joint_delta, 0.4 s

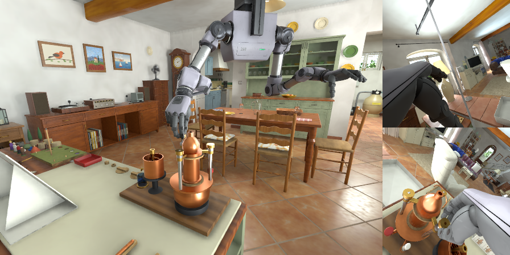R joints 4 32 93 10 -67 39, 494 -517 280, 0 0 -100, 83 -55 0, 20, tips 14 29 124, 22 63 125, 5 63 125, -12 43 56, -28 40 51. L joints -20 6 135 11 -35 12, 457 249 426, 66 -26 -71, -75 -13 -65, 96, tips 15 12 123, 26 -105 124, 5 -106 125, -16 -106 122, -40 -102 103. Torso joints 706. Base. Camera 1130 -641 467, -94 23 -25, 24 97 -1

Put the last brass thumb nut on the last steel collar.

R501491484493515496485t501511497i499493498m500496499r500500500l500500500 B500500500
